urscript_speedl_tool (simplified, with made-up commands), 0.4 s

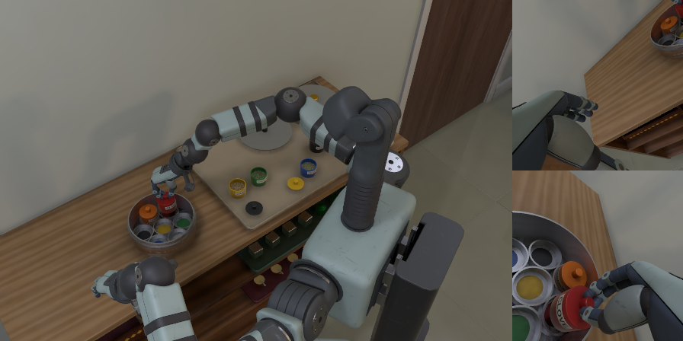R -256 1219 1035, 0 100 0, -99 0 12, 7, tips 13 29 104, 20 50 105, 5 47 105, -9 36 47. L -285 1069 615, 0 100 -1, 82 -1 -58, 81, tips 13 10 103, 18 -89 104, 3 -89 105, -11 -90 102. Base. Camera 1310, 0 73 68, 100 0 0

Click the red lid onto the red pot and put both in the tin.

right: speedl(in_tool([-0.001, 0.001, 0.065, 0.00, 0.00, 0.00]), a=5)
right: rq_move(255)
right: set_thumb([0.000, 0.000, 0.000])
right: set_index([0.000, 0.000, 0.000])
right: set_middle([0.000, 0.000, 0.000])
right: set_ring([0.000, 0.000, 0.000])
left: speedl(in_tool([0.000, 0.000, 0.000, 0.00, 0.00, 0.00]), a=5)
left: rq_move(0)
left: set_thumb([0.000, 0.000, 0.000])
left: set_index([0.000, 0.000, 0.000])
left: set_middle([0.000, 0.000, 0.000])
left: set_ring([0.000, 0.000, 0.000])
set_base([0.000, 0.000, 0.000])
